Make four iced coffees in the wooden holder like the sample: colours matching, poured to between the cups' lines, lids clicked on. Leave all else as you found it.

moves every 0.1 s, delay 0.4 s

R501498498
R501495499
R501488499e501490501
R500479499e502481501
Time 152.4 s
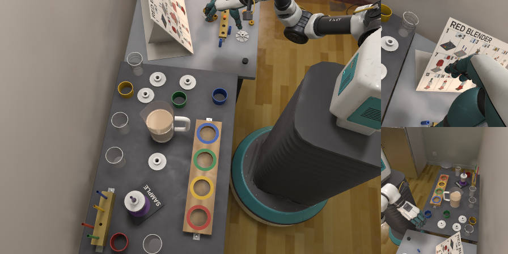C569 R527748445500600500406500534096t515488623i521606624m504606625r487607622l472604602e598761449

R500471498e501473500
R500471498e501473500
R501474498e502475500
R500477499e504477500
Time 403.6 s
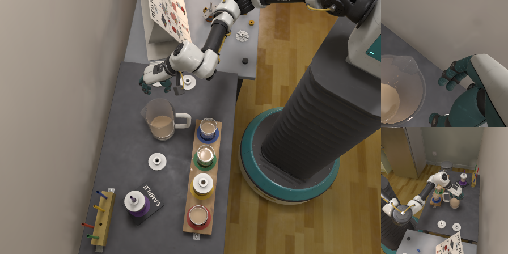C569 R469765387500600499400500505044t514517624i524576626m506577625r490540566l479539559e540726454

R508544536501506500500
R512542534501505500500
R509536534500505500500
R503526531500505500500
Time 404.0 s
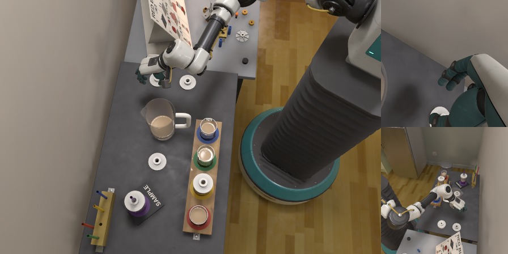C569 R463782406500600499403500524044t514517624i524576626m506577625r490540566l479539559e542723460

R498516525500504500500
R497507515500503500500
hold
hold
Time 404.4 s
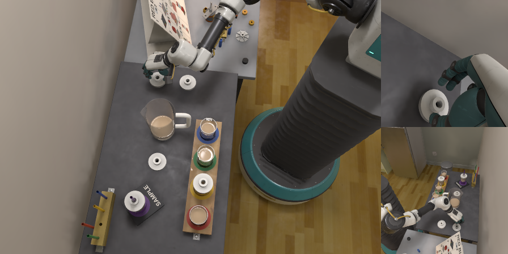C569 R466798420500600500405500531044t514517624i524576626m506577625r490540566l479539559e548726464

R501498499
hold
R501499499
R500503499
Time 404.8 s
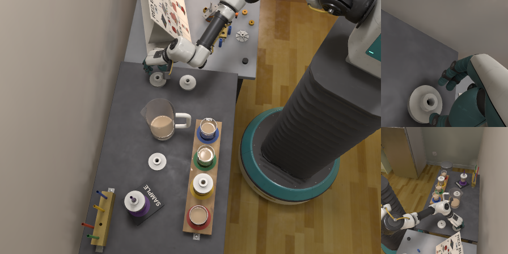C569 R465802425500600500406500534044t514517624i524576626m506577625r490540566l479539559e549725466

R500508498501500501500t501505500i500494500m500495500
R500515498
R500519498t500505500i500494500m500495500
R500517499t500504500i500494500m500495500
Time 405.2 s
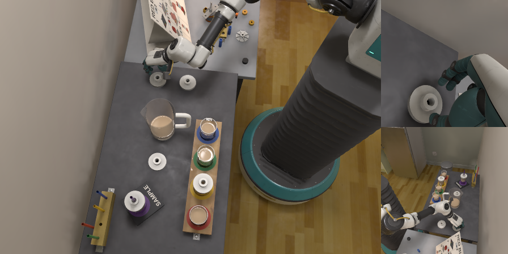C569 R465802425500600500406500534044t514517624i524576626m506577625r490540566l479539559e549726466

R500512499t500504500i500494500m500495500
R501505499t500504500i500494500m500495500
R501501499t500504500i500494500m501495500
Rt500501500i500499500m501495500
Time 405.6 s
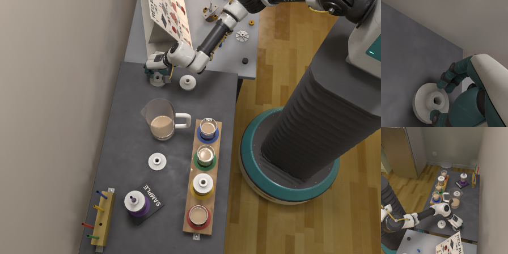C569 R464807425500600500406500534035t515522624i524570626m506572625r490540566l479539559e552733461

Rt500499500m500495500
Rt500503499i499496499m500499499
Rt501509498i499494498m500498498r500501498l500500499
Rm500499499r500500497l500500497
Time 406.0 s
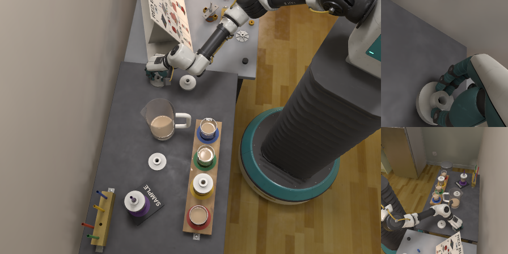C569 R464811425500600501406499534025t515525625i524564626m506566626r490540566l479539559e553737459

Rt501510498m500497499
Rr500500497
Ri499495499r500500497l501501498
Rl501501498
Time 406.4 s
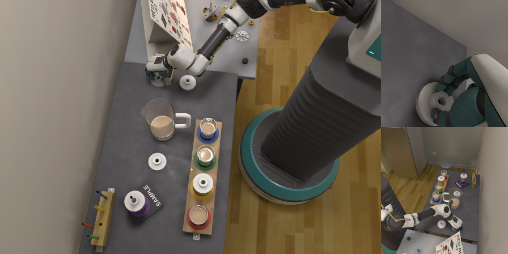C569 R464811425500600500406499534024t515525624i524562625m507564625r490540565l479540559e553737459

R500498499t501510498i499494499r500500497l501501498
Rm500496499l500500498
Rr500500497l500500498
Rr500501497l500500498
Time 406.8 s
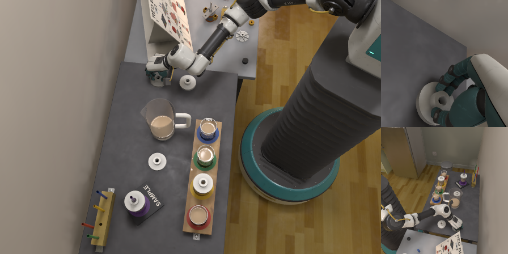C569 R464811425500600500406499534023t515526624i524563625m507564625r490540562l479540556e553737459

Rt501511498l500500498
Rm499496498l500501498
R500495500i499494498r499501499
R500490500i499493498l500501499
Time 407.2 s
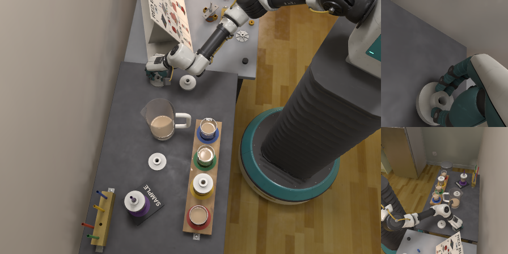C569 R464811425500600500406499534023t515526624i524563626m507564625r491540559l479540553e553737459

R501480499r499502499
R502470498500498500500t501512497
R505464491
R510463482m500495499
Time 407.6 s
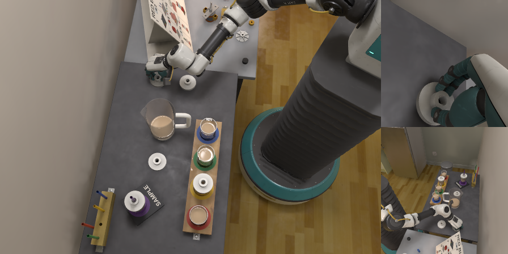C569 R464810425500600500406499534023t515526624i524562626m506564625r490541557l478541551e553737459

R514466473500502499500
R516472470500504499500
R517478468500506499500
R519481467500506500500
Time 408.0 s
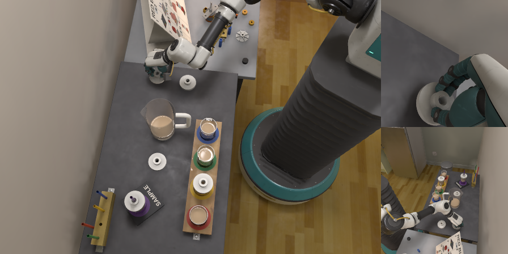C569 R465799423499600500405499532022t515526624i524562626m506564625r490543556l478542551e549726465

R524482465501505500500
R530481463
R537479462500499500500
R543478463500495500500
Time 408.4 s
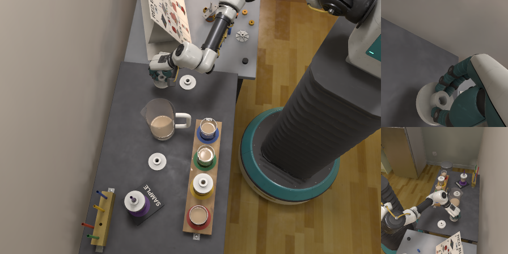C569 R471789412500600500407500538022t515526624i524562626m506564626r490543556l478542551e546723465

R547479465500492499500
R549480467500489499500
R546482470500486500500
R540484472500485500500
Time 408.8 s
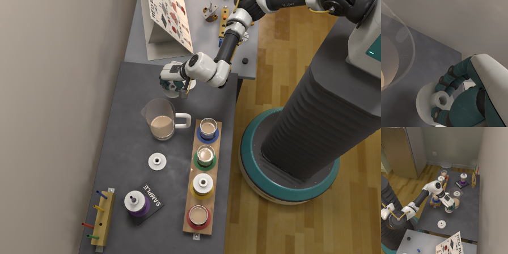C569 R483782398499600500408499539022t515526624i524562626m506564626r490543556l478542551e551737456

R533487474500484499500
R526490475500483499500
R520493476500481500500
R515496476500479500500
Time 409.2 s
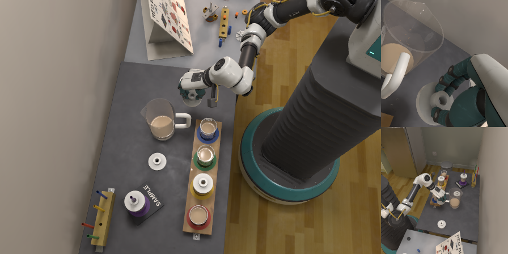C569 R501775386499600500403499525022t515526624i524562626m506564626r490543556l478542551e562750448

R510498478500478500500
R505500479499478499500
R503502480499479499500
R503505479500479500500t500512497m500495498
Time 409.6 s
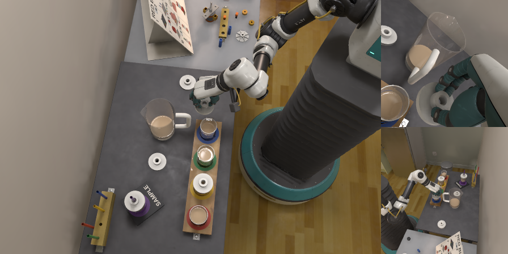C569 R511771377500600501400500501022t515526624i524562626m506564626r490543556l478542551e572758439

R505508480500482500500
R506509484499487500500
R505507490499493500500
hold
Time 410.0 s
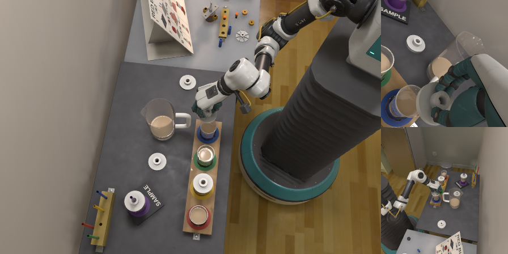C569 R513772369500600500404500473022t515526624i524562626m506564626r490543556l478542551e573758438

hold
hold
R501502499
R501506499500500501500
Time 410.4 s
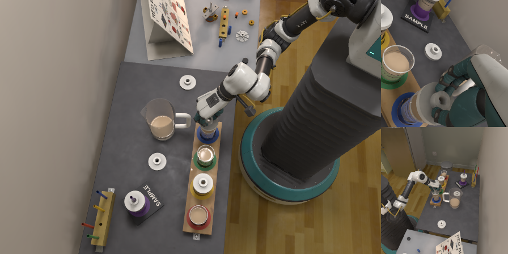C569 R514775364500600500409500458022t514526624i524562626m506564626r490543556l478542551e575759436

R501513499500500502500
R501517499
R502517499499500501500
R501512499
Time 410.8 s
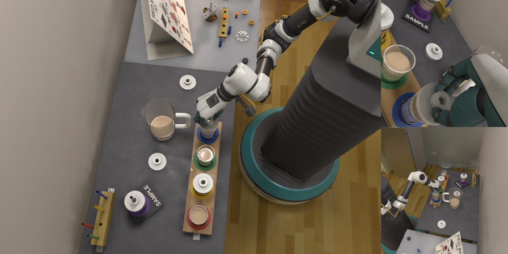C569 R514776364500600500409500458022t514526624i524562626m506564626r490543556l478542551e576760436

R501508499
R501505499
R501502499
hold
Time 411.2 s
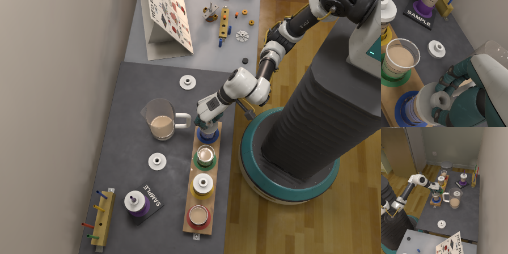C569 R514782363498600499410498457022t514526624i524562626m506564626r490543556l478542551e580761437

hold
R500503499
R500507499
R501511499
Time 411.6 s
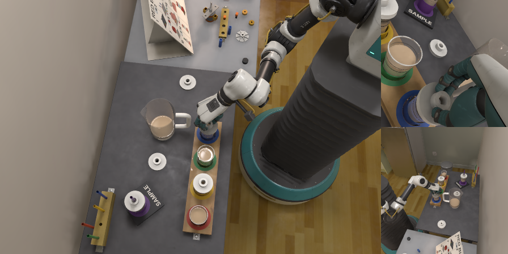C569 R514784363498600499410498457022t514526624i524562626m506564626r490543556l478542551e582761437

R501515500501500500500
R500517500
R500518500
R500518500
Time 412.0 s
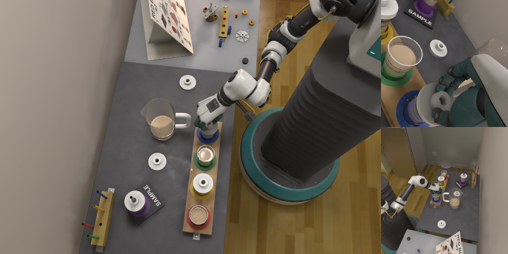C569 R514785363498600498410497457022t514526624i524562626m506564625r490543556l478542551e582761437

R500517501
R501513501
R501507501
R501501501
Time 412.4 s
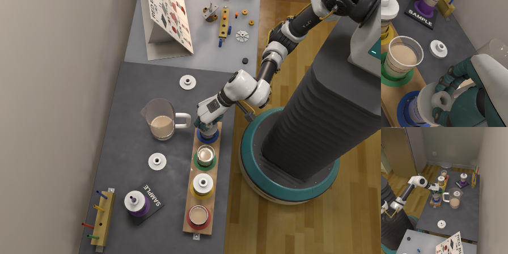C569 R514785363497600498410497457022t513526623i524562626m506564625r490543556l478542551e582761436

R501495501
R502491501
R502488500
R502490499
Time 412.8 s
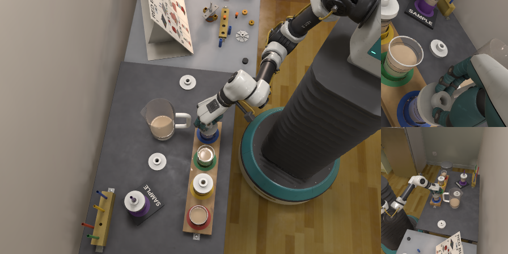C569 R514785363498600499410498457022t514526624i524562625m506564625r490543556l478542551e581761436

hold
hold
hold
R500498499
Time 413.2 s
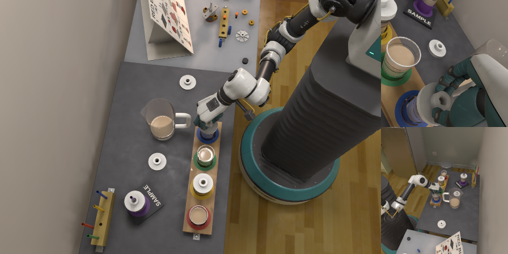C569 R514783363498600499410498457022t514526624i524562626m506565626r490543556l478542551e581761437

hold
R501500499
R501503499
R501506499
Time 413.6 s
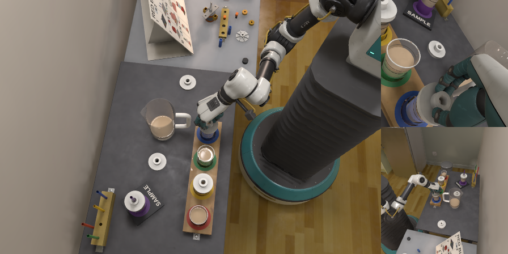C569 R514782363498600499410498457022t514526624i524562626m506565626r490543556l478542551e581761437

R501505499
R501504499t501506499i499497499m500497499
Rt500499500i500499500m500499500
Rt500498500i500502500m500502500
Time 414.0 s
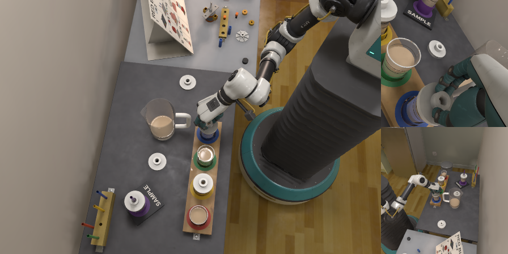C569 R514783363498600499410498457022t514526624i524562626m506565626r490543556l478542551e581761436

Rt500496500i500504500m500505500
Rt500495500i500511500m500508500r500499502l500499501
Rt501496500m500506500r501497503l501497503
Rt501500500i500506500m500503500r500498506l501498505
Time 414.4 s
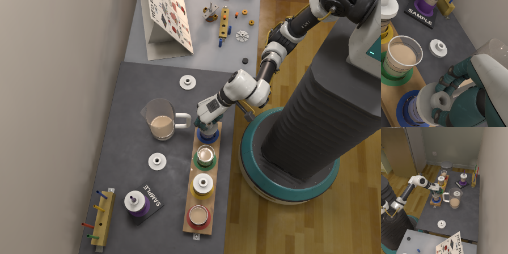C569 R514785363498600499410498457024t514525624i524563626m506565626r490543556l478542551e582761436

Ri500501499r500499504
Rr500500503l500500502
Ri500499500r500501504l500500503
hold
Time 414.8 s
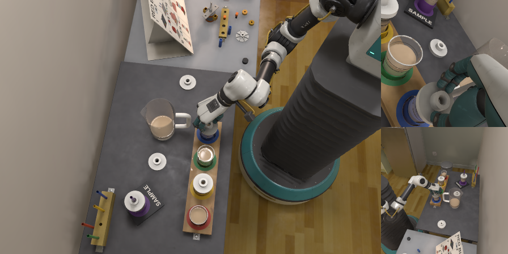C569 R514785363498600499410498457037t514520624i524572626m506572626r490541558l478540553e582761437

Rr500500502l500500503
Rr500500502
Rr500499501
hold
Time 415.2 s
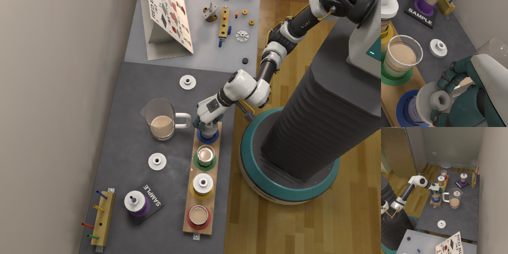C569 R514785363498600499410498457036t515522624i524572625m506572626r490541563l478539557e582761437

Rl501500501
hold
hold
R501494499t500495500i500505500m500504500
